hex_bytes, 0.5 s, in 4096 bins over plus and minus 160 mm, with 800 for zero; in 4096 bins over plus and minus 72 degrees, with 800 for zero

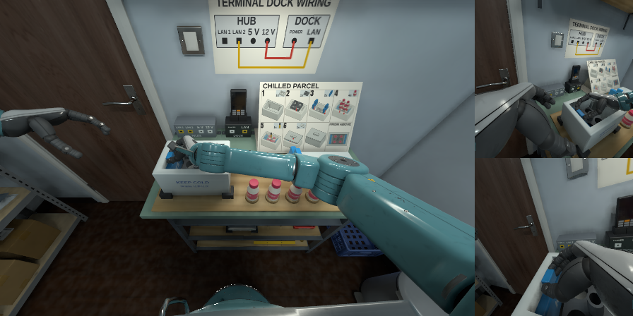R -221 384 368, -81 59 0, 1 1 100, 26, tips 15 27 124, 21 68 125, 4 69 125. L -380 269 314, 70 71 -10, -14 0 -99, 82, tips 16 2 125, 21 -95 125, 4 -95 125. Base. Head -3 47. Camera 525, 0 73 68, 100 0 0

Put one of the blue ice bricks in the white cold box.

77080086B800800800E2F7F97D48138048128067FE80E8018008008008008008002837FF7F480080081A800800810800800800800800800
